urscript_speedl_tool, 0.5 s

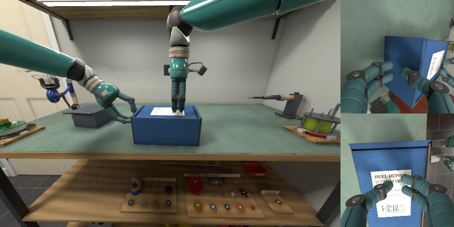R 26 111 375, 0 100 1, -4 1 -100, 14, tips 0 -16 146, 12 14 146, -12 15 147. L -144 157 402, 71 70 0, 70 -71 -2, 13, tips 0 15 145, 12 -15 146, -12 -14 146. Base. Head 0 20. Camera 1011, 0 34 94, 100 0 0

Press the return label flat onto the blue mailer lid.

speedl(in_tool([-0.096, 0.001, 0.010, -0.01, 0.00, 0.00]), a=5) # right
rq_move(228) # right
set_thumb([0.000, 0.000, 0.000]) # right
set_index([0.000, 0.000, 0.000]) # right
set_middle([0.000, 0.000, 0.000]) # right
speedl(in_tool([0.000, 0.000, 0.000, 0.00, 0.00, 0.00]), a=5) # left
rq_move(228) # left
set_thumb([0.000, 0.000, 0.000]) # left
set_index([0.000, 0.000, 0.000]) # left
set_middle([0.000, 0.000, 0.000]) # left
set_base([0.000, 0.000, 0.000])
set_head([0.00, 0.00])
